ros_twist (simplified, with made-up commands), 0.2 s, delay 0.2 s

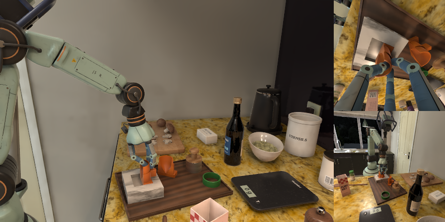R 402 119 1067, 20 -5 -98, 97 15 19, 8, tips 0 -7 146, 14 3 148, -11 9 149. Base. Camera 394 -624 1493, 10 95 -30, 99 -10 0

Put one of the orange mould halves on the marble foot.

twist: {linear: {x: 0.000, y: 0.000, z: 0.000}, angular: {x: 0.00, y: 0.00, z: 0.00}}
gripper: {position: 0.012}
thumb: {thumb_x: 0.000, thumb_y: 0.000, thumb_z: 0.000}
index: {index_x: -0.006, index_y: 0.041, index_z: 0.000}
middle: {middle_x: -0.036, middle_y: -0.006, middle_z: 0.005}
cmd_vel: {linear: {x: 0.000, y: 0.000}, angular: {z: 0.00}}
